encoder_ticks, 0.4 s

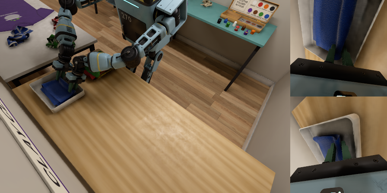R joints 96 20 -118 73 -128 45 -11, 630 -146 36, 53 0 -85, -85 -1 -53, 18. L joints 78 2 -86 57 36 -62 -23, 625 3 37, 52 -1 -85, -85 0 -52, 20. Torso joints 484. Base. Camera 832 748 844, -51 -37 -78, -68 72 10
3136,2277,709,2876,591,2556,1921,18,2934,2076,1070,2697,2454,1344,1785,20,484,0,0,2048

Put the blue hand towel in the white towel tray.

3140,2278,713,2873,604,2554,1909,28,2938,2075,1073,2695,2458,1342,1780,29,484,0,0,2048
